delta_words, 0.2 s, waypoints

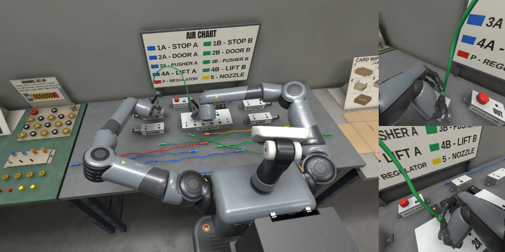R 1 802 749, -59 76 28, 61 20 76, 0, tips 13 35 106, 25 56 110, 6 46 63, -14 43 56. L -195 785 792, 49 75 45, 76 -11 -64, 1, tips 17 -33 108, 25 -56 110, 6 -46 63, -14 -43 57. Base. Camera 854, -2 77 64, 100 3 0

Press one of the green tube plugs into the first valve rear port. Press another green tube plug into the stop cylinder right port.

R away 1 tipaway 0t505510495i499490494m500500499r500500500 L up 1 away 1 tipaway 0 close 1t503488495i499512493m500500500r500500500 B500500500
